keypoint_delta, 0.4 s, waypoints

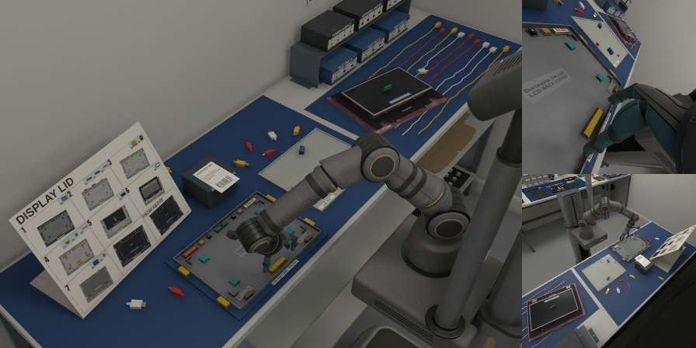R 44 1119 894, 0 100 0, 65 -1 76, 81, tips 13 -9 104, 17 85 106, 4 88 105. Base. Camera 1169, 0 68 73, 100 0 0

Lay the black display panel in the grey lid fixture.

R510473521516500518485500482t500517501i500491499m500487500 B500500500
